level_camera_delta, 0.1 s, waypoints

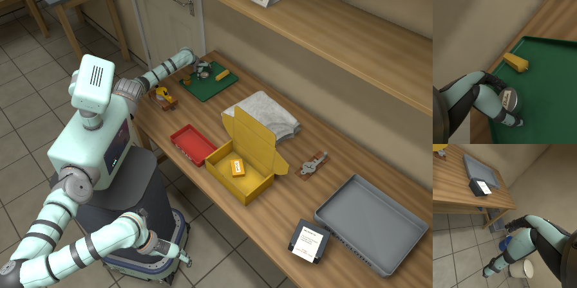R -172 983 348, 0 100 0, 97 1 -26, 81, tips 13 -10 103, 18 89 104, 3 90 105. L -122 1247 1485, 0 100 0, -78 0 -62, 70, tips 13 2 104, 18 -80 105, 3 -80 105. Base. Camera 1269, -3 78 62, 100 4 0

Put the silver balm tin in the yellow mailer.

R500500500500500500500 L500499500500501500489t500494500i500504500m500505500 B500500500
